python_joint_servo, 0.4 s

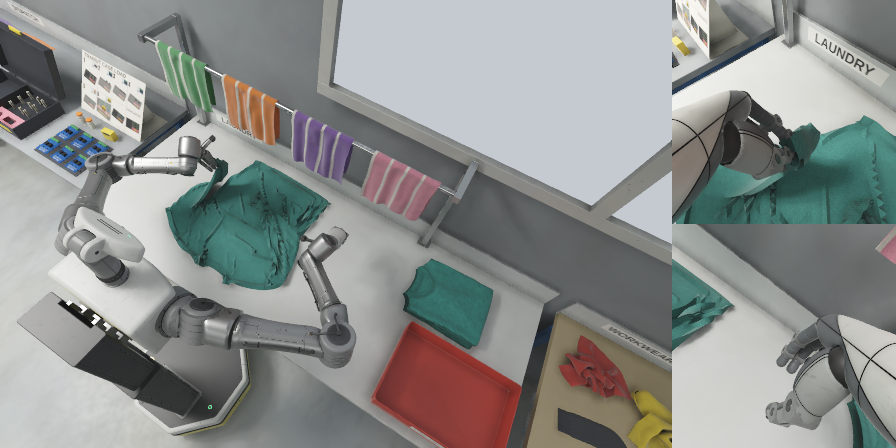R joints 53 83 -67 122 41 -53 71, 635 -366 183, 8 1 -100, 100 -1 8, 47, tips 13 19 134, 25 82 135, 7 82 135, -11 83 132. L joints 51 55 -45 118 49 -104 141, 666 257 209, 28 -39 -88, -31 -90 31, 0, tips 20 -56 130, 29 -67 138, 6 -47 130, -11 -52 131. Torso joints 730. Base. Camera -33 -627 1461, 50 20 -84, 52 -85 11
right.servo_j([0.921, 1.456, -1.168, 2.133, 0.722, -0.923, 1.245])
right.gripper.move(0.047)
right.move_thumb(0.013, 0.019, 0.134)
right.move_index(0.025, 0.082, 0.135)
right.move_middle(0.007, 0.082, 0.135)
right.move_ring(-0.011, 0.083, 0.132)
left.servo_j([0.896, 0.955, -0.785, 2.061, 0.853, -1.818, 2.465])
left.gripper.move(0.000)
left.move_thumb(0.020, -0.056, 0.130)
left.move_index(0.029, -0.067, 0.138)
left.move_middle(0.006, -0.047, 0.130)
left.move_ring(-0.011, -0.052, 0.131)
torso.move(0.730)
base.move(0.000, 0.000, 0.000)

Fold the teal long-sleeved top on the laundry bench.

right.servo_j([0.922, 1.457, -1.167, 2.133, 0.723, -0.922, 1.245])
left.servo_j([0.914, 0.765, -0.852, 2.020, 0.775, -1.875, 2.683])
left.move_thumb(0.023, -0.085, 0.112)
left.move_index(0.020, -0.034, 0.123)
left.move_middle(0.005, -0.046, 0.129)
